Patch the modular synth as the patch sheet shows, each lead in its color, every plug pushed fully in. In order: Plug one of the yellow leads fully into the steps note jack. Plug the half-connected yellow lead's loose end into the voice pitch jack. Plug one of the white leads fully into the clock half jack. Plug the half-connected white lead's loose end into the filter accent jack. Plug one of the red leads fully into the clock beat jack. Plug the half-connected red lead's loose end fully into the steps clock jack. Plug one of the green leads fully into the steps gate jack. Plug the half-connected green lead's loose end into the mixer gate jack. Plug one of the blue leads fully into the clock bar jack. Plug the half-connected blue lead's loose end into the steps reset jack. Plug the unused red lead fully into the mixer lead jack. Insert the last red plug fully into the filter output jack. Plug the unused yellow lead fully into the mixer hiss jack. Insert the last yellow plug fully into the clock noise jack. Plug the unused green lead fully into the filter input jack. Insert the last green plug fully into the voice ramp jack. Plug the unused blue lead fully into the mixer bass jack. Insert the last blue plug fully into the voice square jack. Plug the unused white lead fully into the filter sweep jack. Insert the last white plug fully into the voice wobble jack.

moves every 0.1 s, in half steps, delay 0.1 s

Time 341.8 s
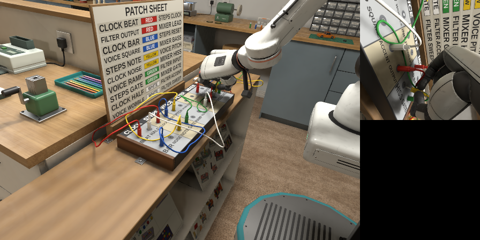C531 R541589461523572566406500534000t524552655i526577657m510564590r486561580l469560572e622458408

Rt501506497i501494497l501500500
Rt501507497i501493497r500500499
Rt502509496i502491496
R501500499i502491495
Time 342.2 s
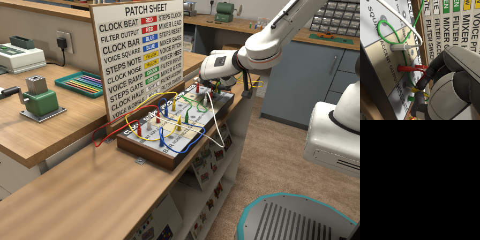C531 R541589461523572566406499534000t524552655i526577657m510564590r486561580l469559573e622458408

R501500496t502510495i502490495m500500499
R500502494
R500502494
R500502494
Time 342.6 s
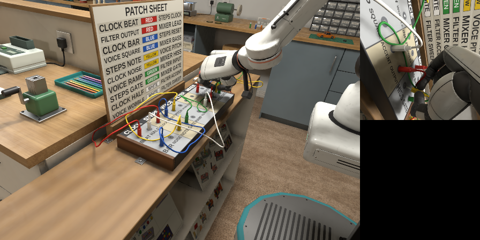C531 R541589460523572566406499534000t524552655i526577657m510564589r486561580l469560572e622458408

R500504494
R501506496
R501506496
R499506493
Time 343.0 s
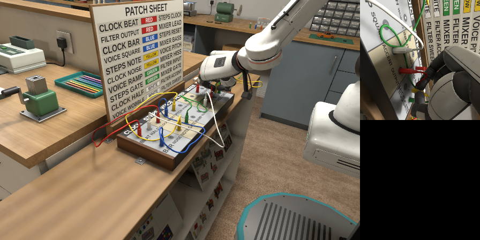C531 R541590459523572566406499534000t523553655i526577657m510564589r486561580l469560572e622458407

R497504491
R497504489501500499500
R497504489
R496504487501500499500
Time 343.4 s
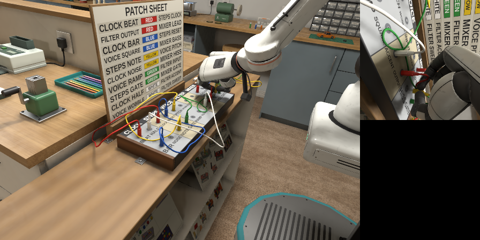C531 R540590458523571566406499534000t523553655i526577658m510564589r486561580l469560572e621458407

R497506489
hold
hold
R503502500
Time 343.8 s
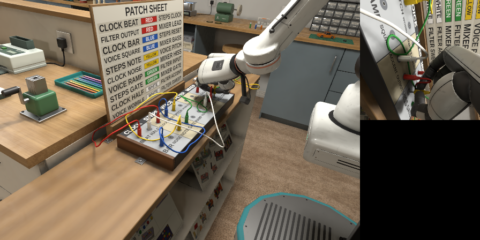C531 R539590455524571567406499534000t524553655i526578658m510564589r486561580l469560572e619459406

hold
hold
hold
hold
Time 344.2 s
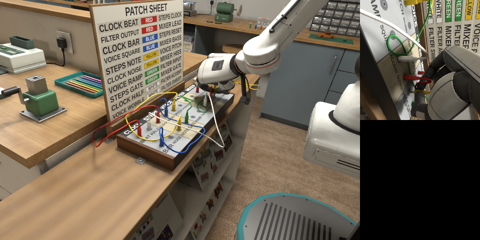C531 R539590455524571567406499534000t524553655i526578658m510564589r486561580l469560572e619459406

hold
R504488501
R504478504
R507476513
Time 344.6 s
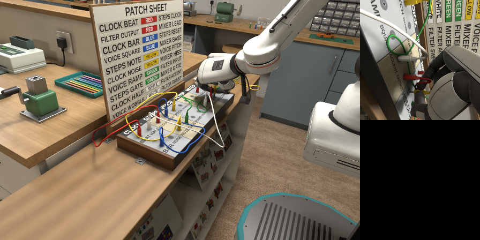C531 R539589455524571567406500534000t524553655i526577658m510564589r486561580l469560572e621458406

R509482521t501507497i501492496
R512490527497500500500i501493496
R512494524t501506498i501494497
R508498514
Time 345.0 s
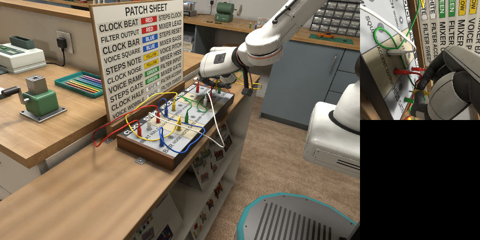C531 R541586459524571566406500534000t524553655i526577658m510564589r486561580l469560572e625457407

Rt501507497i502493496
Rt500505498i501494497m500500501
hold
hold
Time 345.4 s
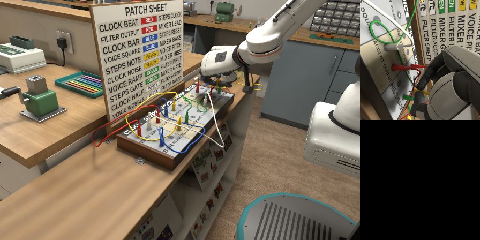C531 R542586461524572566406500534000t524553655i526577658m510564589r486561580l469560572e626457408

hold
hold
R501502499494500503500
R499504496489500505500
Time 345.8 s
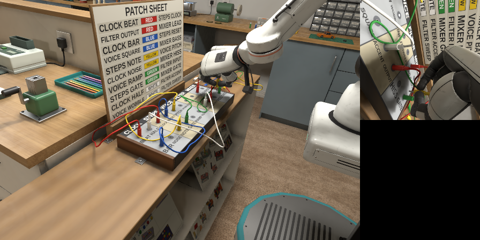C531 R541586461524572565406500534000t524552655i526577658m510564589r486561580l469560572e626457408

R499504493486500505500t501506497
R499506493486500505500r500500501
R499506493486500505500
R499506493486500505500
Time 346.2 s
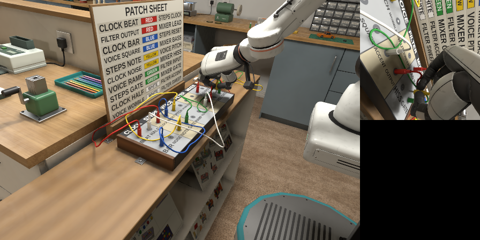C531 R541588459521579557406500534000t524552655i526577658m510564589r486561580l469560572e628457408

R500510497490500504500r499500500
R501514499
R503510500l500499501
hold
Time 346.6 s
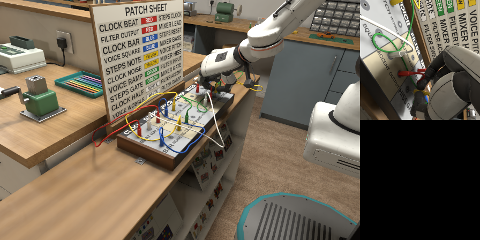C531 R540591458519583553406500534000t524553655i526577658m510564589r485561580l469560573e629457409

Ri501493496
Rt501507497r500501499l501500499
Rt501509496i502491495
R501500499t501510496i502490495l501501499
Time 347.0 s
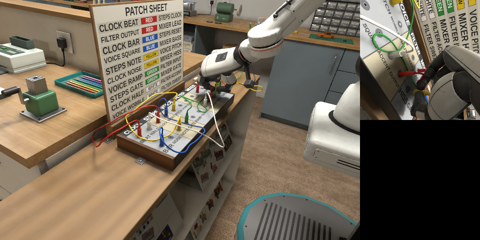C531 R540591458519583553406500534000t524552655i526577658m510564589r485561580l469559573e629457409

R501498496t501511495i502489494
R500498494r500500499
R500498494t501509496i502490495m500500499
R500500497t501507497i501493496
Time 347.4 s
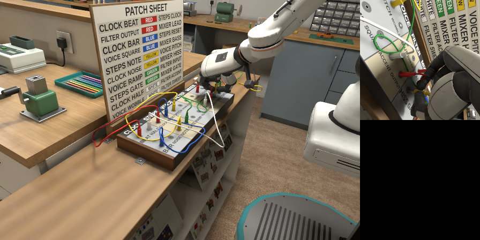C531 R540591457519583553406500534000t524553655i526577658m510564589r486561580l469560572e629457408

R500502497t501506497i501494496
R500504497m499500501
R500504497r500500501l501499501
R500502497506500497500i501494497
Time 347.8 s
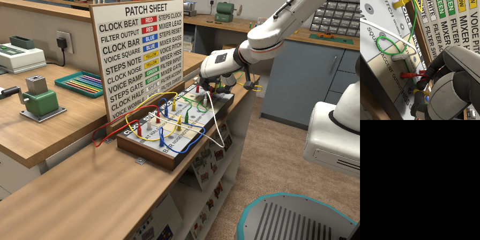C531 R540591456519583553406500534000t524553655i526578658m509564589r486561580l469559572e628457408

R500502497511500495500t501507497i501493496
R499502496514500495500t501508497i502492496r500500499
R499502496516500496500t501509496i502491495l500501500
R499504496517500495500i502490495
